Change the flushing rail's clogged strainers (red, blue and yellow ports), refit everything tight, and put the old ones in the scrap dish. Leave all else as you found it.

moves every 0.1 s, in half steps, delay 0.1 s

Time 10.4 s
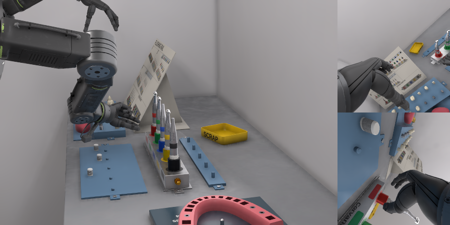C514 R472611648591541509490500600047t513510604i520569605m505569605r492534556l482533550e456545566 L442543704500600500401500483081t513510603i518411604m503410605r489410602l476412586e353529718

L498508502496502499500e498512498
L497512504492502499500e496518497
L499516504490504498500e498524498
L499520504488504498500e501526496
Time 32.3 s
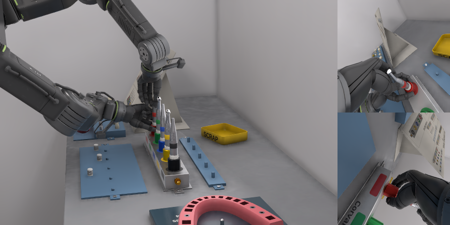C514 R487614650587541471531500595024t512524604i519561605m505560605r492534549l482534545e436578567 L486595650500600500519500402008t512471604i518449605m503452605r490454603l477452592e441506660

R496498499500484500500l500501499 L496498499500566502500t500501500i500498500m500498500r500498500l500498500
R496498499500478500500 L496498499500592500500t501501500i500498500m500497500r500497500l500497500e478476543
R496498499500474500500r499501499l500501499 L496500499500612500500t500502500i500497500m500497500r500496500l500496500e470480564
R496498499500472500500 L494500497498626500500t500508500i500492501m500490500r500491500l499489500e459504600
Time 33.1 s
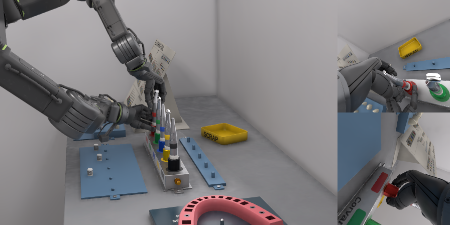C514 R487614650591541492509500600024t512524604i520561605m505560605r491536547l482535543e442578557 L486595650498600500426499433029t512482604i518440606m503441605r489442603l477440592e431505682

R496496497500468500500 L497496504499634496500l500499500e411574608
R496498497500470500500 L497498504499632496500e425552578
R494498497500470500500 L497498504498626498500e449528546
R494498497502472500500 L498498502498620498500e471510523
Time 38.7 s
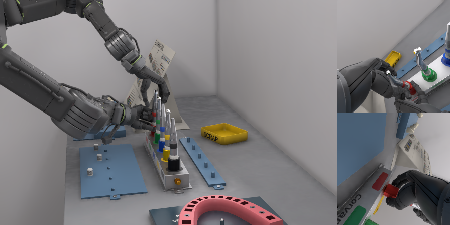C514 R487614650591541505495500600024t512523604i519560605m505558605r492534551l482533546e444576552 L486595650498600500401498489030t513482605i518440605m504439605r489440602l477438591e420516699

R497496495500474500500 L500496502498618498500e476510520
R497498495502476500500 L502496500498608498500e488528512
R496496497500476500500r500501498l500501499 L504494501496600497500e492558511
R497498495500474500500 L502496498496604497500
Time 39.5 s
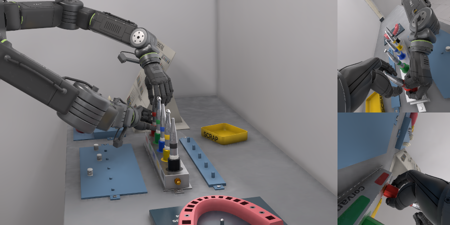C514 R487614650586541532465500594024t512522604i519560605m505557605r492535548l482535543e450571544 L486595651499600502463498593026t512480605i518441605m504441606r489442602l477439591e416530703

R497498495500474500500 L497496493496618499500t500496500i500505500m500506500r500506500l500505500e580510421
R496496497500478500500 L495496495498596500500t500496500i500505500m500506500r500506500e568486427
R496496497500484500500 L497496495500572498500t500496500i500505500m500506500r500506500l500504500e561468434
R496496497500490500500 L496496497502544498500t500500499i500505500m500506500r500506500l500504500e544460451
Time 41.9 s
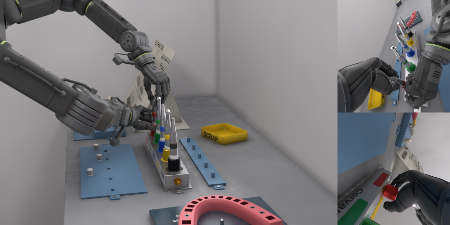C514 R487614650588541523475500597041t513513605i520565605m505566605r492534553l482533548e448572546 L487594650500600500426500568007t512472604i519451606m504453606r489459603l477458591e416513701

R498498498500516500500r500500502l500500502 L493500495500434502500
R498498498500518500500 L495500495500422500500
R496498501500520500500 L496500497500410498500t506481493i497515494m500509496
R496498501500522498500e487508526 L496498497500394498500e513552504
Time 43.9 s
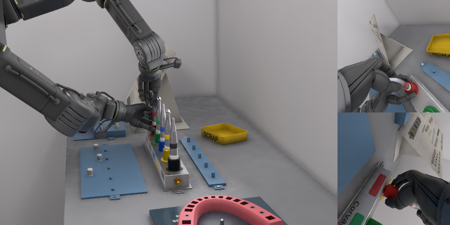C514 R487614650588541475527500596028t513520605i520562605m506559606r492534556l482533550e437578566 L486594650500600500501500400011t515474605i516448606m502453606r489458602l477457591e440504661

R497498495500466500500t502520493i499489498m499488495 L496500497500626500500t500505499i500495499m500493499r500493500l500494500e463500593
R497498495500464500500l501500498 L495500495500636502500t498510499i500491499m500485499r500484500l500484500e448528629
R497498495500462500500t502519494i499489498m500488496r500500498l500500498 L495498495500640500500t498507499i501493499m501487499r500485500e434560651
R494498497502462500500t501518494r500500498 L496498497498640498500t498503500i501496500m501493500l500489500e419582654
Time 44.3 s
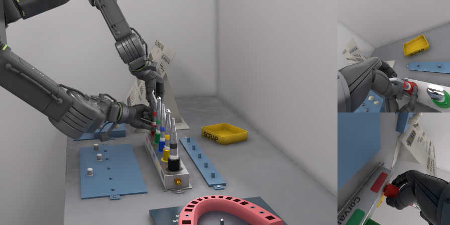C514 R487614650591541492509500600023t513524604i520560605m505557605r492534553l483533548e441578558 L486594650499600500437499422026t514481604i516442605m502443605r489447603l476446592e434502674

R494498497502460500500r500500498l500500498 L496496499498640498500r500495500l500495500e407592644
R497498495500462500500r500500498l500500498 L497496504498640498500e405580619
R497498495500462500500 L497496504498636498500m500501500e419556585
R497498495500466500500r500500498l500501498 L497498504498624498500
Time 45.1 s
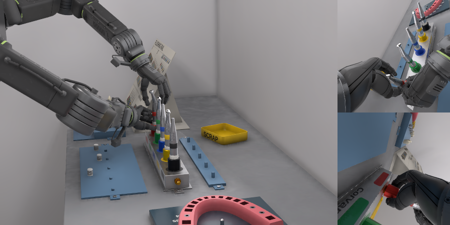C514 R487614651587541527470500595022t512523604i520559605m505556606r492533549l482534544e449572546 L486595650498600501414498551028t513481604i517440605m503441605r489440603l476440592e414516703

R495498495500474500500 L500496500496592497500t500496500i500505500m500504500r500506500l501505500
R495498495500474500500 L496496499496598497500t500496500i500505500m500504500r500506500l500505500
R497498495500474500500i499491497m500490495r500501499 L494496497496600497500i500505500m500504500r500506500l500505500
R497498495500478500500 L495496493496588497500t499496500i500506500m500504500r500506500l500505500
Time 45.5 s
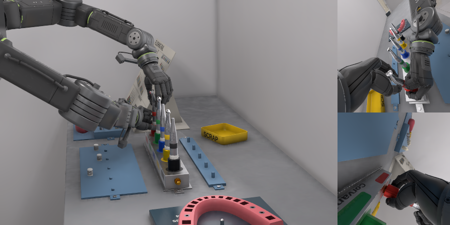C514 R487614651582541540456500590022t512522604i520559605m505555606r491534548l482535543e450569543 L487594651500600501450499587017t513476604i517446606m503446605r489448603l477446592e414526705

R497498495500482500500t502516495i499493498m500492496 L495496493498566500500t499496500i500501499m500504500r500506499l500505500
R494498497500492500500t501506499i500497500m500497499 L496498497500530500500t500496500i500500499m500504500r500506499l500505500
R494496497500502500500t500499500i500500501m500500501r500499501 L496498497500494500500t500501500m500505500r500505500l500505500e502494498
R494496497500512500500t500498500i500501500m500501500 L498498498500454500500m500505500l500505500
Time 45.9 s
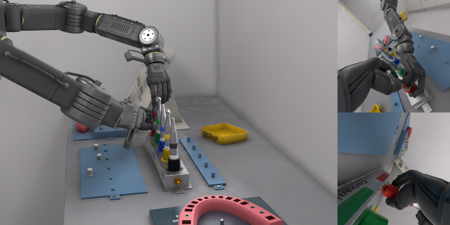C514 R487614651578541547449500586024t512522604i520559605m505556606r491535547l482535543e452567542 L486594650500600500481500598012t513473605i517448605m503450605r489455602l477452592e418532701

R494498499500520500500t500498500i500502500m500502500 L498498498502424500500t500494499i500502500m500500499r500498500l500499500
R494498499500526500500i500502499m500502499 L498498498502406500500t501486496i500505498m500501498
R494498499500530500500t500496500i500505500m500506499l500500501 L496498499502398498500t502480493i500509497m500503497e479436512
R494498499500530502500t501493500i500506500m500509499r500500502e492512519 L494498497500396498500t503480492i499511496m501506497e487448506
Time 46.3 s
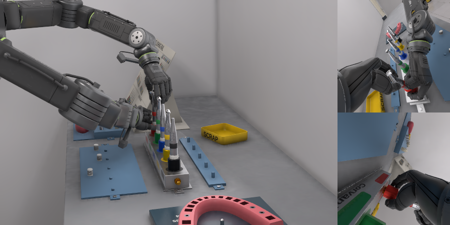C514 R487614651583541538458500591030t512518605i520562605m505559606r492534548l482535543e451569543 L486594651499600501444498583009t512471604i518448605m503451605r489455602l477453592e414528704

R496498497500530502500t501493499i500503500m500507499r500501504l500498504 L495498495498396498500m501506498e491482504
R496498499500530502500t501496500m500503500r500500504l500499503 L497498493496394499500
R496500501500532502500t500499500 L499498494498386498500
R494498501500534502500t500501500r500500502l500500501 L499498496498374498500t505483493
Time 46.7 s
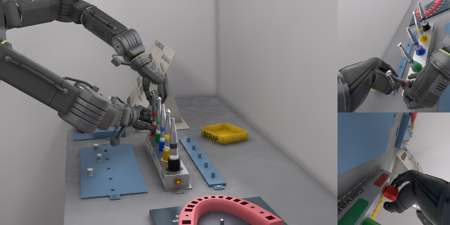C514 R487614650587543524474500596042t513512604i520566605m505566605r492534552l482533547e450571546 L486594651499600501408498539008t511470604i517448605m503450605r489454602l477452592e412522706

R494498501500536502500r500500502l500500501 L499498496501364496500
R496496499500538502500 L501498496500358498500e574506440
R496498501500538502500r500500502l501500501 L501498494502358498500e590468417
R496498501500538502500l501500501 L499498496502358500500e602428387
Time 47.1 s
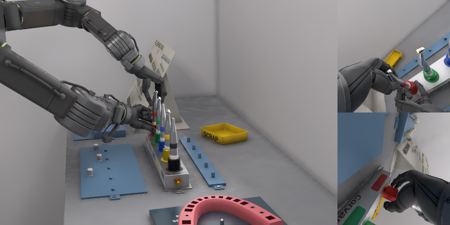C514 R486614650590544506493500600041t513513604i520566605m505566605r492534554l481533548e446575551 L486594650499600499406499466008t513470604i517447605m504451605r489454602l477452592e418527701

R496500501500538502500l500500501 L498498498504358501500e599400362
R495498503500538500500m500499500l500499502 L498498500504356501500e588398343
R497498504500536500500t500505500i500495500m500495500 L498496500504362501500e569416346
R497498504500534502500m500495500 L498496500504374501500e552444361
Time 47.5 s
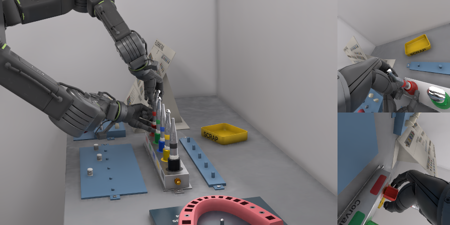C514 R486614650588545487515500599040t513513604i520565605m505565605r492534555l482533550e442577559 L486594650499600499457499410008t513470604i517447605m504452605r489454602l477452592e433513682

R497498504500528502500i500495500m500495500 L498496498502396500500e534468390
R495498503500520502500t500504500i501500500m500499500 L499496496502422500500i500513495m500504498e523486419
R496498501500512500500i500501500 L499496496500450500500
R498498498t500503500 L499496496500474500500e507498471
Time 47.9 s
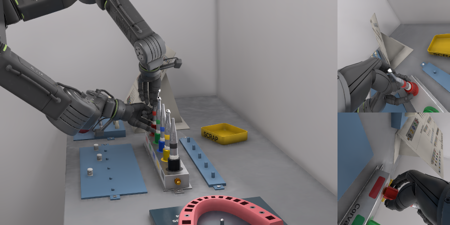C514 R485614651585546474530500596031t513518604i520562605m505562606r492534555l482532550e438578566 L486594650500600500513500401008t513470604i518447605m504452605r489454602l477452592e440505663

Rt500504500
Lt503486495i499511496m500503499
Rt500501500i500499500m500498500
Rt500508498i500495499m500494498r500500499l500501499 L496498497
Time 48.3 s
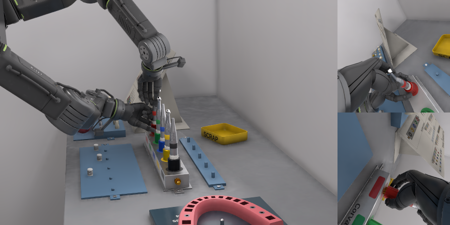C514 R485614650585546472531500595030t513520605i520563605m505562606r492534555l482532550e437578567 L486594650500600500520500402008t513470604i518447605m503452605r489454602l477452592e440505659

Rt501516495i499491498m500491497r500500497l501500498 Lt503485495i499512496
Rt502520494i499490498m499489497
Rm499490497l501500498
R497496495i499490498m499489497r500500498l501500498 Lt503484494
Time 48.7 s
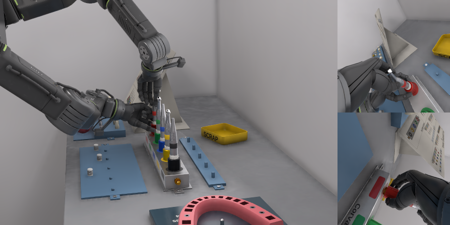C514 R486614650585546472531500595026t513522604i520561605m505560605r492534553l482532548e437578567 L486594650500600500520500402008t513470604i518447605m503452605r489454602l477452592e440505659

Rr500500498 Li499513496
Rt501519494r500500498l500500498 Lt503482493i499514495m500504498r500501500l500501500
R498498498
Rm500489496r500500498l500500498
hold
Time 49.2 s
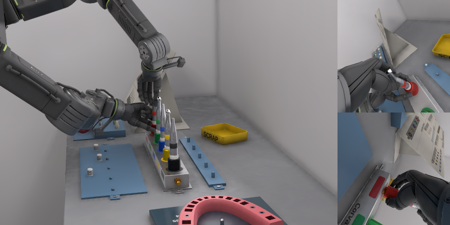C514 R485614650585546472531500595026t513522604i520561605m505560605r492534550l482533546e437578567 L486594650500600500520500402007t513470604i518447605m503452605r489455602l476453592e440505659

Lt502487496i499510497m501503499
Rr500501498l500501499 Lt501496499i500503499m500501500
Lt500501500i500499500m500499500r500499500l500499500
Lt500501500i500499500m500499500r500498500l500498500
Lt500502500i500498500m500498500r500497500l500497500
Lt500502500i500498500m500497500r500497500l500497500
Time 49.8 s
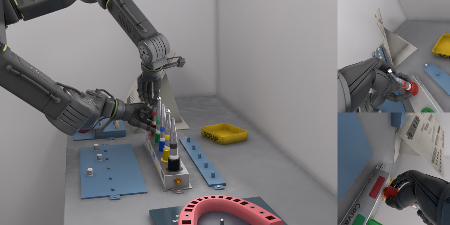C514 R485614650585546472531500595026t513522604i520561605m505560605r492535548l482534544e437578567 L486594650500600500520500402011t513472604i519446605m503451605r489454602l477452592e440505659

Lt500507500i500494500m500492500r500491500l500493500
Lt500512500i499489500m500487500r500487500l500488500
Lt500516500i499485500m500484500r500483500l500482500
Li499490500l500487500
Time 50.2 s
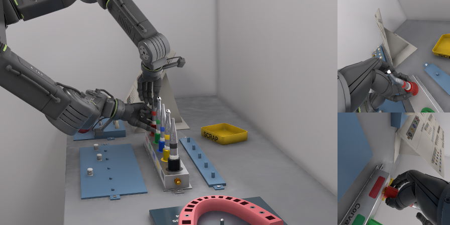C514 R485614650585546472531500595026t513522604i520561605m505560605r492535548l482534544e437578567 L486594650500600500520500402029t512480605i518437606m503441605r489443602l476442592e440505659

Li500496500r500490500l501492500
Lm501497500l501495500
hold
hold
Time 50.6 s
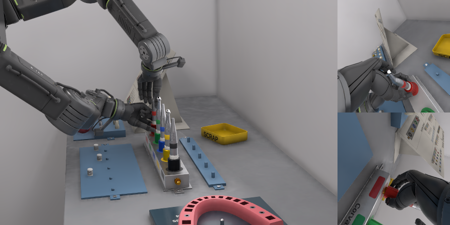C514 R485614650585546472531500595026t513522604i520561605m505560605r492535548l482534544e437578567 L486594650500600500520500402046t512490604i518431606m503431605r489431602l477429592e440505659

L498496498
R499498496500494500500 L498488498
R499498496500484500500 L498480498
R499498494500470500500 L496474497500502500500
R498498491500462500500 L496470497500506500500e494480497
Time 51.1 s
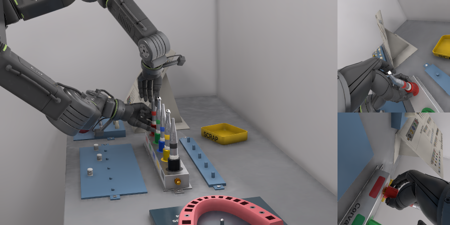C514 R485614650586546476527500596026t513522604i520560605m505560605r492535548l482534544e438578565 L486592650500600500520500402047t512490604i518431606m504431605r489431602l477428592e440504660

R498496491502456500500 L498466498500512500500
R498498489502454500500 L498464498500520500500
R498498489502452500500 L498462498500530500500
R499498492500452500500e537470444 L498458500502538500500
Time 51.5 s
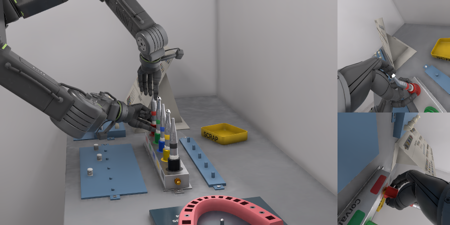C514 R485614650589546498503500600026t513522604i520560605m505560605r492535548l482534544e443577556 L486587650500600500512500401047t512490604i518431606m504431605r489431602l477428592e438500660

R499498492500452500500e538466450 L496454499500542500500
R499498492500452500500 L496454499500546500500
R499498492500452500500 L496452497500546500500
R501498492500452500500 L498452498500548500500
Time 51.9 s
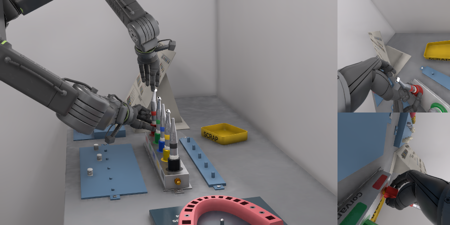C514 R485614650586546521476500597026t513522604i520560605m505560605r492535548l482534544e448572547 L486580650500600500489500401047t512490604i518431606m504431605r489431602l477428592e435493663

R501498492500452500500 L498452498500546500500e470462521
R501496492502456500500 L498452500500546500500
R499494494502468500500 L498454500500544500500
R499492496 L496458499500542500500
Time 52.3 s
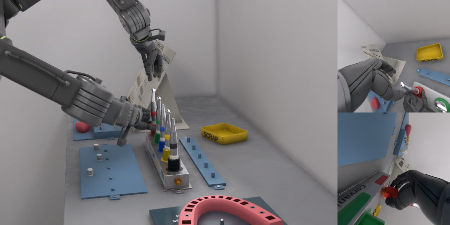C514 R486614649578545543452500588026t513522604i520560605m505560605r492535548l482534544e453567542 L486573650499600500463500407047t512490604i518431606m504431605r489431602l477428592e429486667

R498490498 L496466499500534500500
R498490498 L496474499500524500500
L498486500500514500500
hold
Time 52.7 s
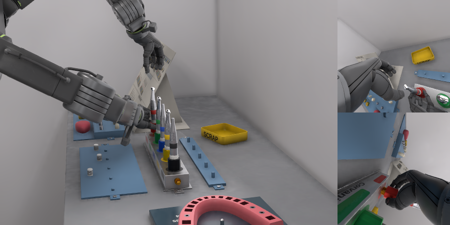C514 R485612649576545547448500585026t513522604i520560605m505560605r492535548l482534544e454564541 L486567650499600500446500416047t512490604i518431606m504431605r489431602l477428592e424483671

hold
L498498498
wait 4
L498500500
hold
hold
hold
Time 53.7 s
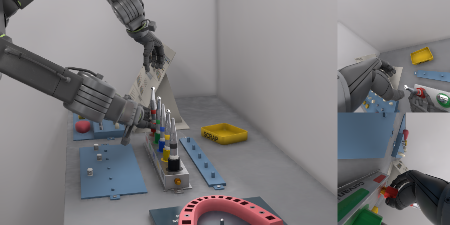C514 R486612649576545547448500585026t513522604i520560605m505560605r492535548l482534544e454564541 L486567650499600500445500417047t512490604i518431606m504431605r489431602l477428592e424482672

R498482500
R494468497 L498498498500502500500t500496500i500503500m500503500r500503500l500501500
R482460489 L498498498500512500500t500494500i500505500m500505500r500505500l500507500
R466466477 L498498498500526500500l500510500e491510525
R444474461 L496498499500548500500t500495500i500505500m500505500r500505500l500504500e483528560
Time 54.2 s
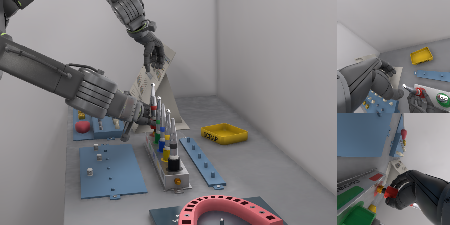C514 R485609649576545547448500585026t513522604i520560605m505560605r492535548l482534544e455561540 L487567650499600500444500417042t512487604i518433606m504433605r489433602l477431592e424482672

R429482446 L496500499500568500500t500496500i500506500m500505500r500505500l500503500e475552593
R428484426498502502500 L496500499500590498500t500499500i500502500m500502500e462578621
R440486408498506502500 L498498500498604498500t500495499i499504499m500501500e452598627
R459488389498508502500 L498498502498606498500t500499500i500501500m500502500e446600616
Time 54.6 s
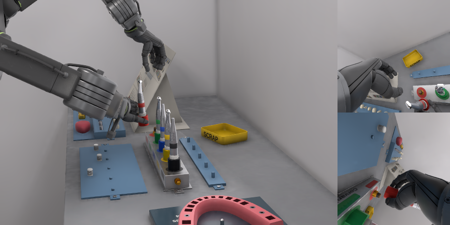C514 R475605642576545546448500585026t513522604i520560605m505560605r492535548l482534544e455560531 L486567650499600500420499440031t513483604i518439606m504439605r489439602l477437592e420488685

R476488376500510502500 L500496502500598498500t500495499i500504499m500501500
R486488367499512504500 L498498502500578498500t501488497i500507498m500504499
R490488364499512504500e461478379 L498502498500556498500t500501500i500499500m500501500
R490490364499514504500e455472382 L498522498498532498500t500504501i500497501
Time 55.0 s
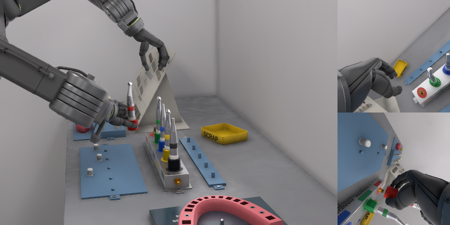C514 R470603623578547542452500588026t513522604i520560605m505560605r492535548l482534544e451559513 L486567650499600501400499492023t513477603i518443604m504440605r489440602l477438592e412501700

R492490366497514504500e446470384 L498548498
R491490374497512504500e439468391 L498582500
R491492384497510504500e434470403 L498608500
R493492405500508502500e441472422 L496626499500500500500e531574500
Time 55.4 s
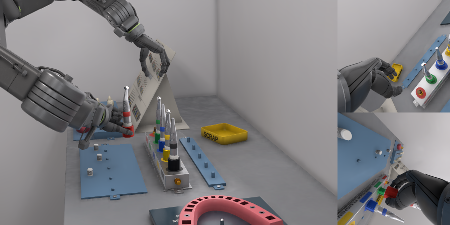C514 R468602601579549536459500591026t513522604i520560605m505560605r492535548l482534544e443555494 L487573650500600500400500506027t513481604i518440605m504441605r489440602l477438592e412506702

R495494426500508502500t500520493m500490497r499501499l500501499 L496632499e531590498
R496496455 L496630499e525592498
L498620502e521580494
L498600502
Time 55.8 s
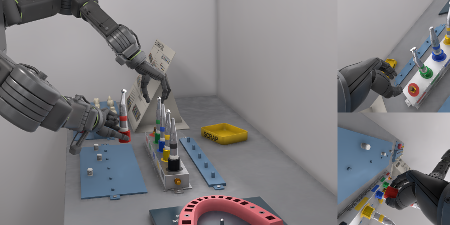C514 R467601588580550532463499593026t513522604i520560605m505560605r491536547l482534543e434551483 L487594650500600500400500506028t513481604i518440605m504441605r489440602l477438592e416518702

L498578500t500498500i500503500m500502500r500503500
L496560499t500495499i500503499m500501500l500503500
L496548499t500498500i500502500m500501500r500502500l500500499
L496532499t500495499i500503499m500501500l500503500
